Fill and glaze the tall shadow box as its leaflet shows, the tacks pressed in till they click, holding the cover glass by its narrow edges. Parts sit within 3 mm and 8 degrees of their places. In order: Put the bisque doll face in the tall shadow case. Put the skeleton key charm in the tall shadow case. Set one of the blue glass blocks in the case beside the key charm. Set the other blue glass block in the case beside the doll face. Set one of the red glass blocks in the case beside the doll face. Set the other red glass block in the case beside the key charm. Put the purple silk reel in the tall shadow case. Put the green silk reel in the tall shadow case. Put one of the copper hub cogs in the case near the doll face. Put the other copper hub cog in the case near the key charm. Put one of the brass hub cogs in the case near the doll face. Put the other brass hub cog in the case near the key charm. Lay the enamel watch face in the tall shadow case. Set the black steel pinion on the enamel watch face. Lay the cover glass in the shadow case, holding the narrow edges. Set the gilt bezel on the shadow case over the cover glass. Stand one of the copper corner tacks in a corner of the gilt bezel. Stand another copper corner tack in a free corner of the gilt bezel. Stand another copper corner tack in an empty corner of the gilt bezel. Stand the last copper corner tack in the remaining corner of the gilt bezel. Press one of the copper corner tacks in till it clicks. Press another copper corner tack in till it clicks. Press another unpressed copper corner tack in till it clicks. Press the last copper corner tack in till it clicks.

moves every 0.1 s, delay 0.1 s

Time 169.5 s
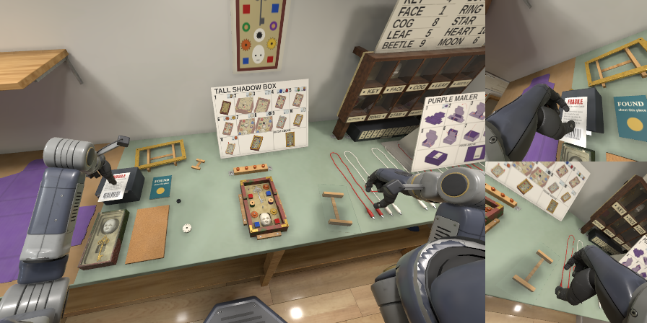C547 R598620325500600500502500600024t515519624i515574625m507543574r490540566l479539559e590625248 L389625348499600500571501430010t515471625i515435625m507456574r490460566l479461560e400612262

L472504528500481500500
L472504528500481501500
L472505528501482501500
L474507527501483501500
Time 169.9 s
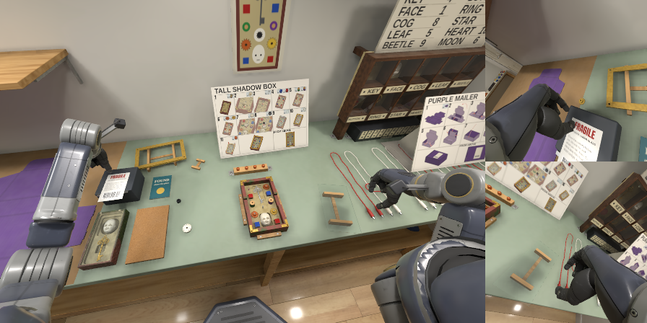C547 R598620325500600500502500600024t515519624i515574625m507543574r490540566l479539559e589625248 L376627361499600500588501453010t515471625i515435625m507456574r490460566l479461560e402602276

L480518519501487501500
L488530511501492500500
R500499499 L494534504500496500500e506500504
L498530500
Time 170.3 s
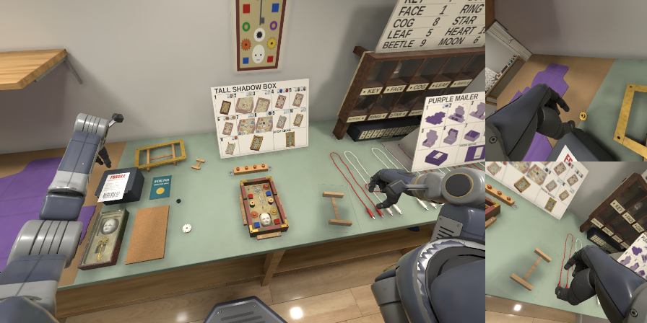C547 R598620325500600500502500600024t515519624i515574625m507543574r490540566l479539559e589625248 L368639369499600500595501469010t515471625i515435625m507456574r490460566l479461560e405598282

L500520499
L501511499
L500504499
L500502498
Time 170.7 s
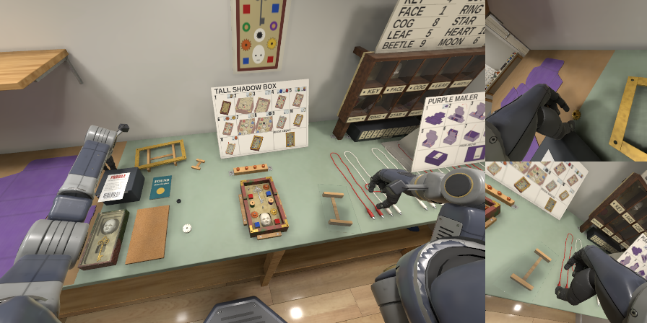C547 R598620325500600500502500600024t515519624i515574625m507543574r490540566l479539559e589625248 L368645369499600500595501469010t515471625i515435625m507456574r490460566l479461560e406600282

hold
hold
hold
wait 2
L499500500501498500500
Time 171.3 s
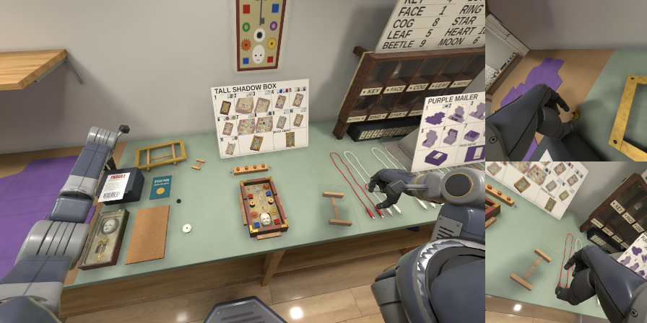C547 R598620325500600500502500600024t515519624i515574625m507543574r490540566l479539559e589625248 L368645369499600500595501469010t515471625i515435625m507456574r490460566l479461560e406600282

L499502500501497500500
L499502500500496500500
L498503501500494500500
L497504502500493500500
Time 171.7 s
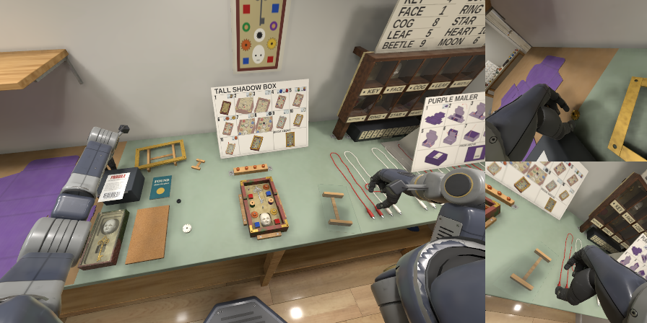C547 R598620325500600500502500600024t515519624i515574625m507543574r490540566l479539559e589625248 L367647370499600500597501478010t515471625i515435625m507456574r490460566l479461560e407598284

L497504501500493500500
L498504500500493500500
L498505500500494500500
L499507500
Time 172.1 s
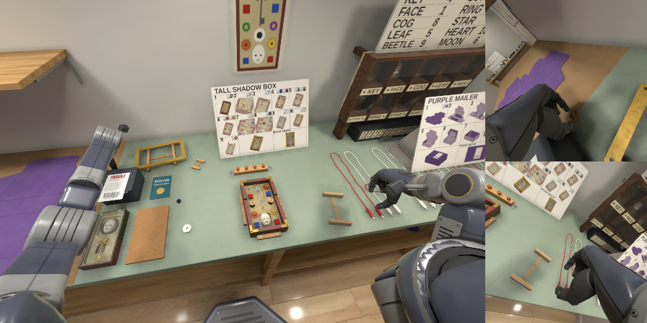C547 R598620325500600500502500600024t515519624i515574625m507543574r490540566l479539559e589625248 L366650370499600500599501487010t515471625i515435625m507456574r490460566l479461560e410595288

L500507499
L500506498
L500504498
hold
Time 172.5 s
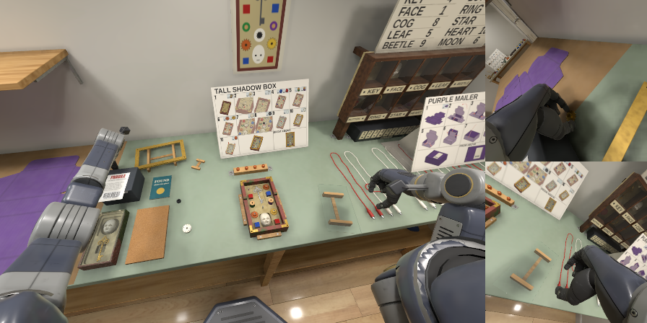C547 R598620325500600500502500600024t515519624i515574625m507543574r490540566l479539559e589625248 L366652370499600500599501487010t514471624i515435625m507456574r490460566l479461560e411595289

L500501499
Lt501500500
hold
Lt501495500i500504500
Li500505500
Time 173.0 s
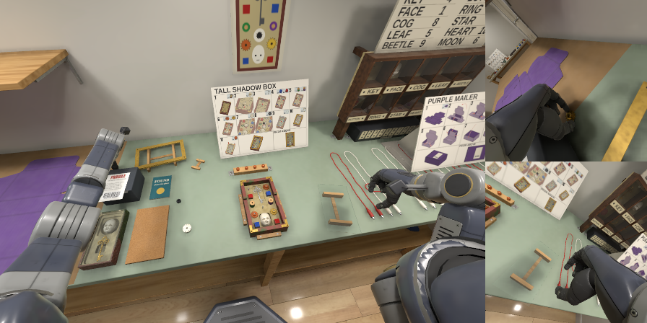C547 R598620325500600500502500600024t515519624i515574625m507543574r490540566l479539559e589625248 L366652371499600500599501487010t514471624i515435625m507456574r490460566l479461560e411594289

Li500505500
Lt501497499i500503499
Lt501493498i501507498m500500498r500500498l500500498
Lm500500497r500500497
Lt501493498i501507498l500500497
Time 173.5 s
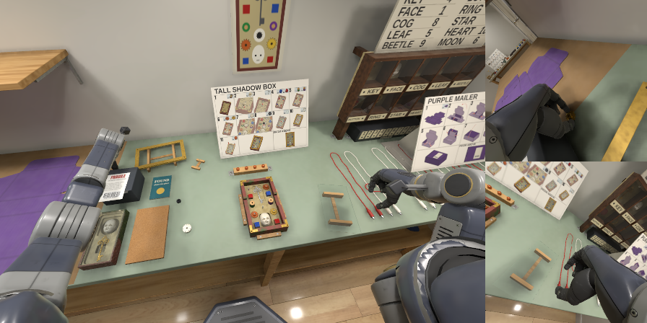C547 R598620325500600500502500600024t515519624i515574625m507543574r490540566l479539559e589625248 L366652371499600500599501487005t515468624i516440625m507456573r490460565l479460559e411594289

L500501498m500500497r500500497
Lm500500497r500500497l500500498
L500500498m500500497l500500498
Lm500500497r500500497l500499498
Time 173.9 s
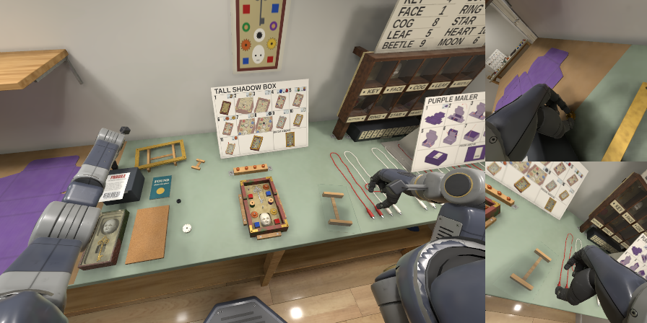C547 R598620325500600500502500600024t515519624i515574625m507543574r490540566l479539559e589625248 L366651370499600500599501487002t515466624i516442625m507456569r491460561l479460555e411595289

hold
hold
Lm500500498r499499499l500499499
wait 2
L500495499
L500489499
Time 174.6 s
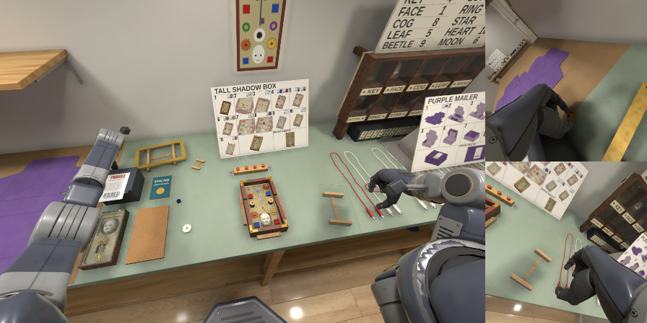C547 R598620325500600500502500600024t515519624i515574625m507543574r490540566l479539559e589625248 L366651370499600500599501487002t515466624i516442625m507456566r490459559l478459554e411595289

L499478499
L500469498
L502460498
L505456498
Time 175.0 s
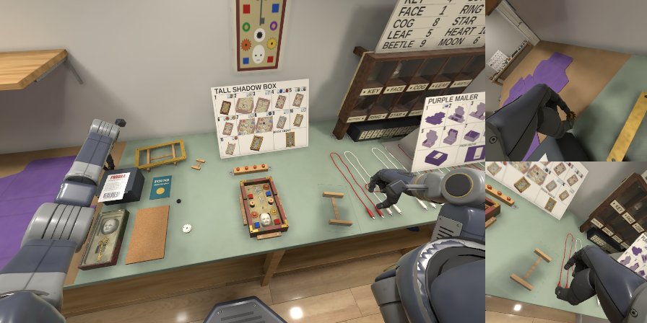C547 R598620325500600500502500600024t515519624i515574625m507543574r490540566l479539559e589625248 L367636370499600500599501487002t515466624i516442625m507456566r490459559l478459554e408593288

L518465497500502501500
L532480495500504501500e499508494
L543492493500506500500e502515492
L549498492500507500500e506518493
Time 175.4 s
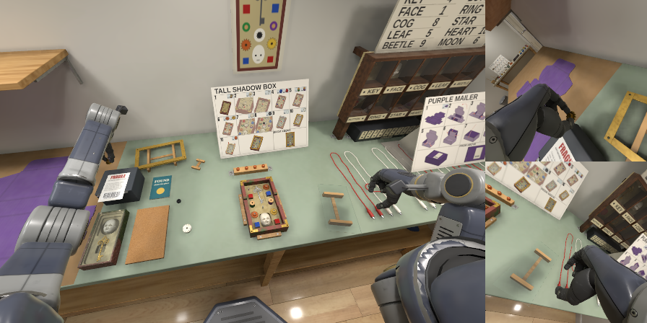C547 R598620325500600500502500600024t515519624i515574625m507543574r490540566l479539559e589625248 L379628369498600501598503481002t515466624i516442625m507456566r490459559l478459554e407596286

L552500491500507500500e510517495
L552500492500507500500e512514497
L551500492500507500500e512512499
L552501492500507500500e513511501
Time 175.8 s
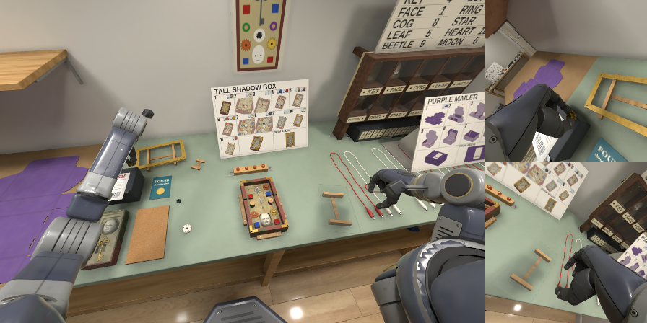C547 R598620325500600500502500600024t515519624i515574625m507543574r490540566l479539559e589625248 L405628365497600502595503469002t515466624i516442625m507456566r490459559l478459554e412603284

L551500492500507500500e515509502
L551500492500507500500e516506504
L551500492500506500500e516505505
L551500492500507500500e518504506
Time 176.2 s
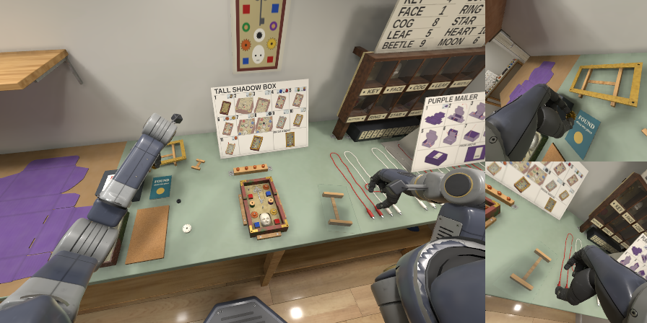C547 R598620325500600500502500600024t515519624i515574625m507543574r490540566l479539559e589625248 L425628362496600502592504461002t515466624i516442625m507456566r490459559l478459554e419606285

L550499492500507501500e519502507
L550499492500507501500e520501508
L551500491500507500500e521500508
L550500492500507500500
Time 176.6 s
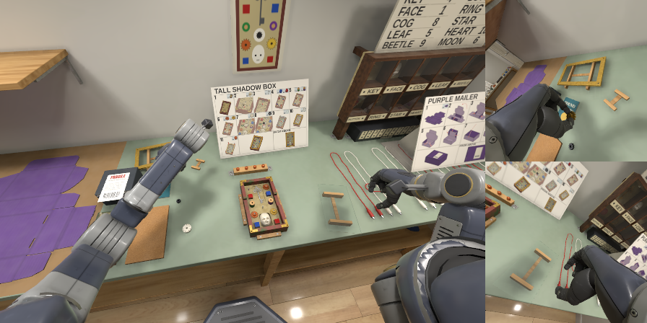C547 R598620325500600500502500600024t515519624i515574625m507543574r490540566l479539559e589625248 L451628359495600503586506450002t515466624i516442625m507456566r490459559l478459554e427607288

L550499492500507500500
L550499492500507500500
L550499492500507500500
L550499492501507500500
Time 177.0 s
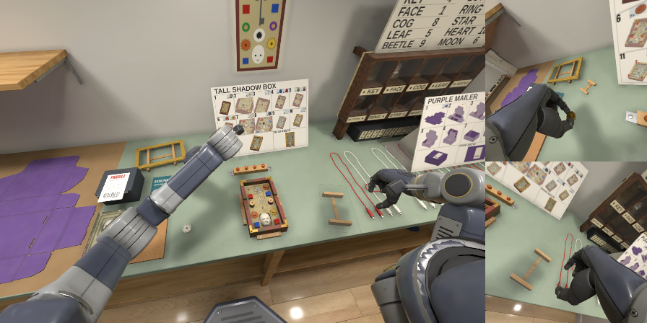C547 R598620325500600500502500600024t515519624i515574625m507543574r490540566l479539559e589625248 L474628356495600504580506441002t515466624i516442625m507456566r490459559l478459554e439606292

L550499492501507500500e528492508
L549500492500506500500e529490507
L549500491500507500500e531491505
L548502492500507500500e531492502
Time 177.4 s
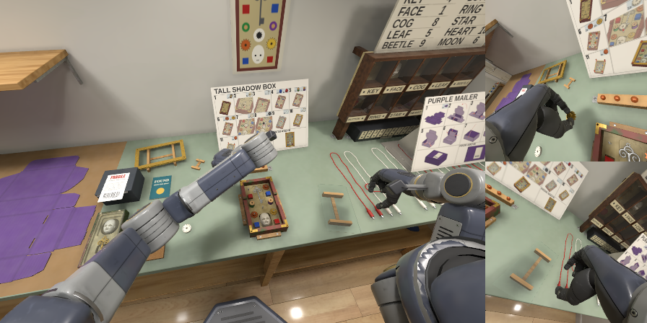C547 R598620325500600500502500600024t515519624i515574625m507543574r490540566l479539559e589625248 L494628353495600505575507434002t515466624i516442625m507456566r490459559l478459554e452603294

L538512493500505500500e525497498
L525522495500503500500e516503495
L512528497501502500500e507508493
L503527498e501509493
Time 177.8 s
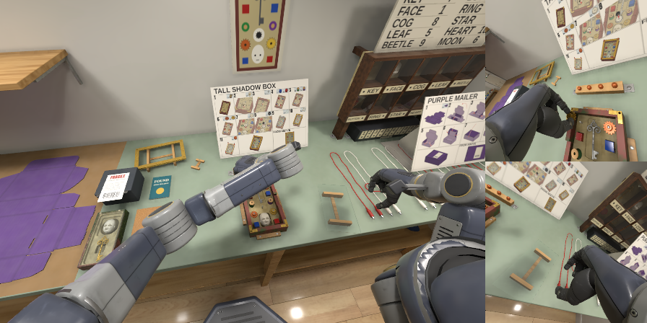C547 R598620325500600500502500600024t515519624i515574625m507543574r490540566l479539559e589625248 L506638351494600506571508430002t515466624i516442625m507456566r490459559l478459554e460603293

L499519499500500499500
L499510499
L499503499
L499501499
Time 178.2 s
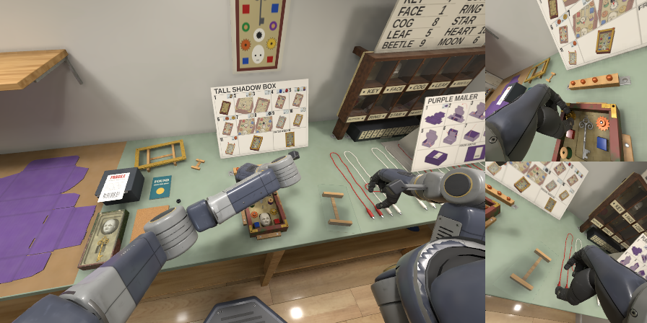C547 R598620325500600500502500600024t515519624i515574625m507543574r490540566l479539559e589625248 L506643351495600505571507430002t515466624i516442625m507456566r490459559l478459554e460605291

hold
hold
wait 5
L498499499
Lt500496499r500499499
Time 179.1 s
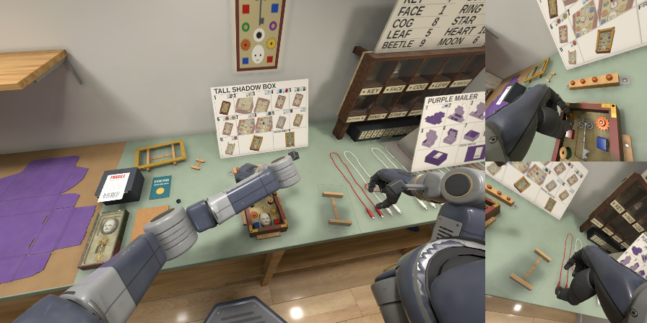C547 R598620325500600500502500600024t515519624i515574625m507543574r490540566l479539559e589625248 L506643352495600505571507430002t515466624i516442625m507456566r490459559l478459554e460605291

hold
hold
L498500498
L497500497500500499500
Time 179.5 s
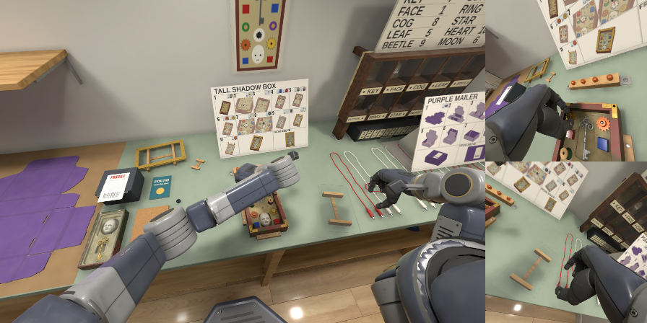C547 R598620325500600500502500600024t515519624i515574625m507543574r490540566l479539559e589625248 L506643351495600505571507430002t515466624i516442625m507456566r490458558l478459553e460606291

L497502498
L498504499
L499505500
L499503499
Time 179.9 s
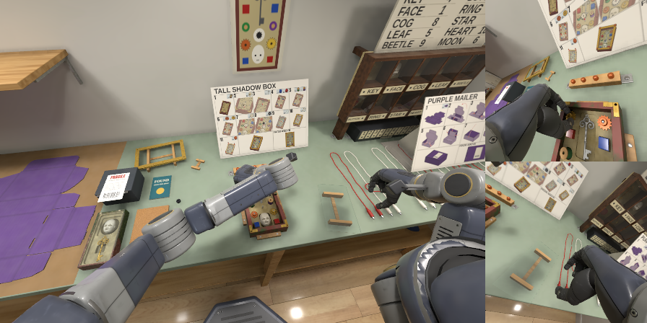C547 R598620325500600500502500600024t515519624i515574625m507543574r490540566l479539559e589625248 L505645351495600505571507430002t515466624i516442625m507456566r490458558l478459553e459607291

L499501499
hold
hold
L500499498t500497499i501503499
Lt500499500i500501500
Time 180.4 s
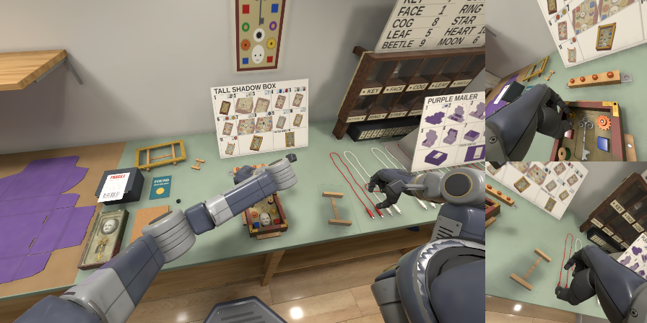C547 R598620325500600500502500600024t515519624i515574625m507543574r490540566l479539559e589625248 L505645351495600505571507430002t515466624i516442625m507456566r490458558l478459553e459607291

Lt500501500i500499500
Lt500502500i499498500
hold
Lm500500501r500500501l500500501
